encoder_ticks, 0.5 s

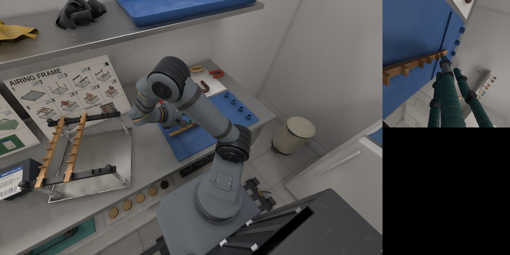R joints 50 -91 39 113 -71 96 -21, 423 -151 85, -1 -87 -50, 87 -25 43, 36. Torso joints 703. Base. Camera 4 131 668, 51 -29 -81, -50 -87 0
2622,1013,2495,3330,1245,3141,1812,36,703,0,0,2048

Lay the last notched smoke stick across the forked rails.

2625,1017,2497,3330,1245,3139,1813,36,703,0,0,2048
